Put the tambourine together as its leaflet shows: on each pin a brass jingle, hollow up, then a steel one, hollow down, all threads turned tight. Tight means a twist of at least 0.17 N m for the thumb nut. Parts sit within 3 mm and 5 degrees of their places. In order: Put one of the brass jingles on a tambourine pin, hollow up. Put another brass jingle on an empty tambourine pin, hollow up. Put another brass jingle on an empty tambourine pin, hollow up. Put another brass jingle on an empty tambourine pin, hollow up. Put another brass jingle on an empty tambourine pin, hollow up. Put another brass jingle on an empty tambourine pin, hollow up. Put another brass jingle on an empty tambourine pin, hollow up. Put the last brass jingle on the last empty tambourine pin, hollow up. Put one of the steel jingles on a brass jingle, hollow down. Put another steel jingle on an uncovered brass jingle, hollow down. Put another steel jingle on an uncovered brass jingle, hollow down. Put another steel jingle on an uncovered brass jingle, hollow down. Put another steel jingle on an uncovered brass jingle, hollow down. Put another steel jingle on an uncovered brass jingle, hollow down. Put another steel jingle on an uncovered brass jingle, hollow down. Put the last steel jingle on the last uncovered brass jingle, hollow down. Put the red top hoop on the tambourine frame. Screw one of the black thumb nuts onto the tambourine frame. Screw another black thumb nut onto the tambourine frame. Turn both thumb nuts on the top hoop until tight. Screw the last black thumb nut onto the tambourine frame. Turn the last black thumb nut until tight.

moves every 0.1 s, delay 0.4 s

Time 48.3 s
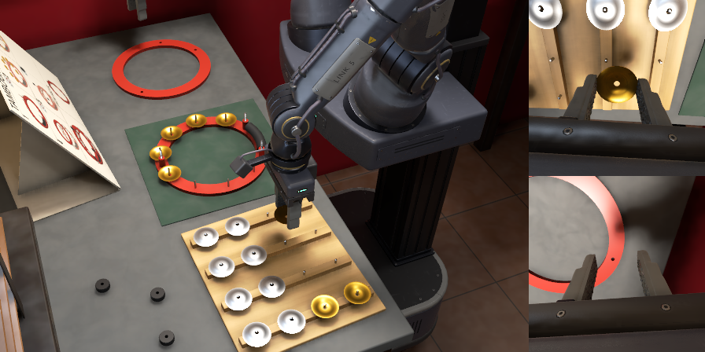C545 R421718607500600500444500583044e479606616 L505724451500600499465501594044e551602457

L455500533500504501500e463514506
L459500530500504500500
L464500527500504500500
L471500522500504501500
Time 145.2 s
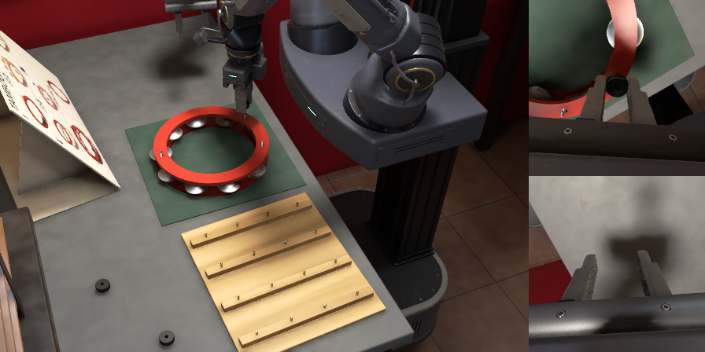C545 R458714575501600500401501484044e493597613 L487726527500600500533500594023e511610479

L501502500500481500500
L501502500500482500500
L500503500500489501500
L501503500
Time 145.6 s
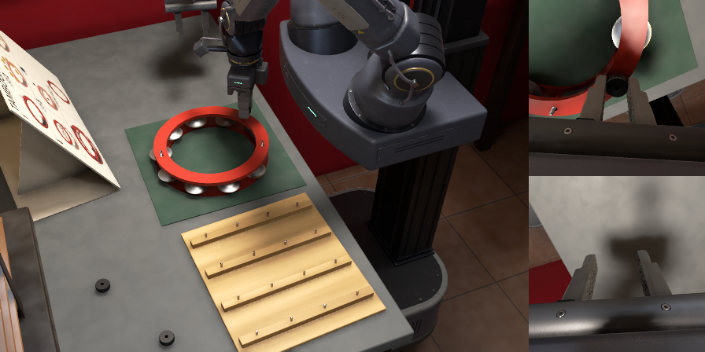C545 R457714575501600500401501484044e493597613 L488729527500600500516500599023e510610482

L501503500500500500500
L501503500
hold
hold
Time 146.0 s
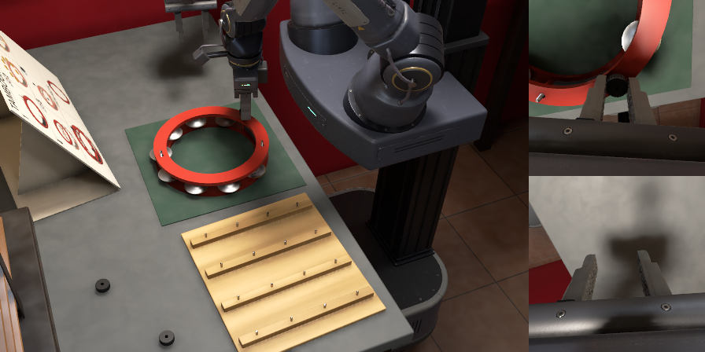C545 R458714575501600500401501484044e493597613 L488730527500600500492500600023e510609485

hold
L501500500500500500518
hold
hold
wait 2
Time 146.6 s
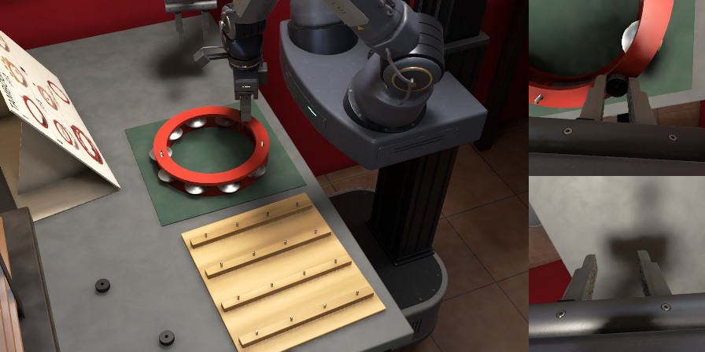C545 R458714575501600500401501484044e493597613 L488731527500600500492500600023e509610485

hold
R502500498500497501496 L500498499
R507501491500482501500 L498489495
R513501482500466500500 L495481489500499500500
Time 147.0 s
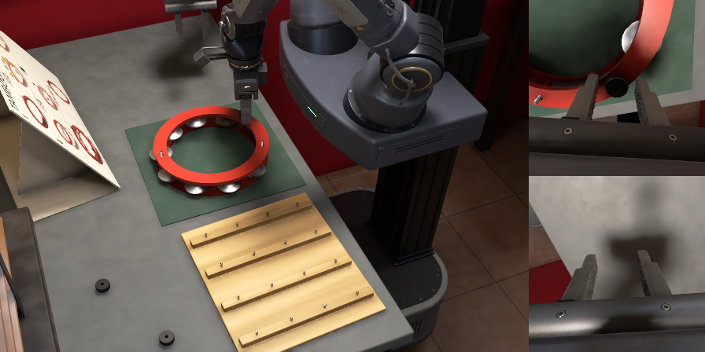C545 R457714575501600500401501484044e493597613 L488731527500600500492500600041e509610485

R519502472500457500500 L488482476500498500500
R523503465500456500500 L481490464500496500500e511502470
R526503459500455500500 L476495456500495500500
R528503458500456500500 L475498454500495500500
R529504457500456500500 L474500453500495500500
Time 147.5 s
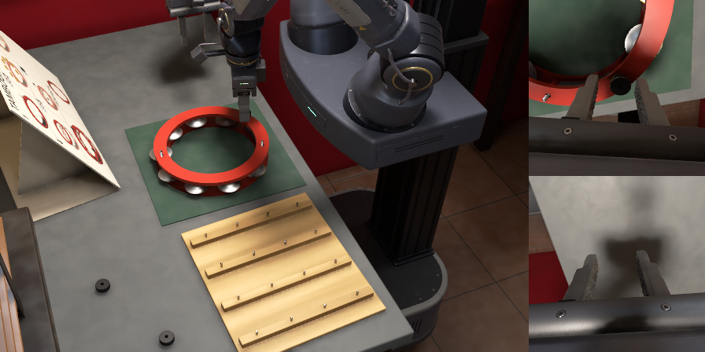C545 R460715571500600500408500460040e492597612 L486727525500600500492500600041e512608482

R529504457500455500500 L473500452500495501500
R528504457500455500500 L473500453500496501500
R527504459499456500500 L474499454499496500500
R524507464499457500500 L474499454499495500500
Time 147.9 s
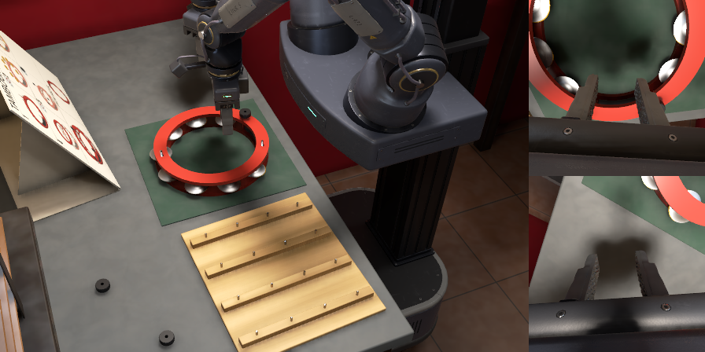C545 R468716558500600500443500418040e485599606 L478724511500600500487500599041e516610470

R521509469499458500500 L473499453500495500500
R515513478500471500500 L474500454500495500500
R510514485500485500500 L474500454499495501500e495518483
R506510493500494500500 L473499453499495501500
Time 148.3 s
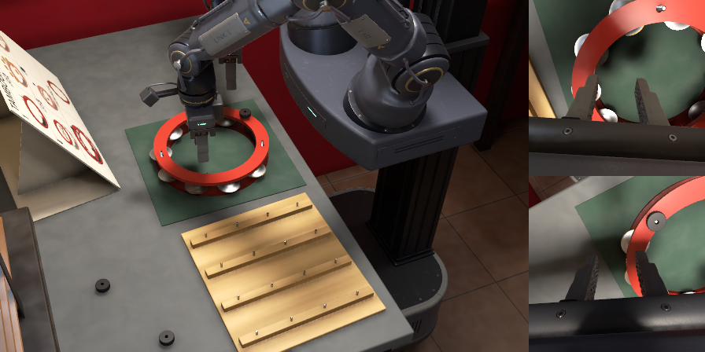C545 R481718538500600501512501401040e477604592 L466724489500600500479500598041e518613462

L474499454500495500500
L474499454500495500500
L474500454499495500500
R500500501 L474499454499496501500
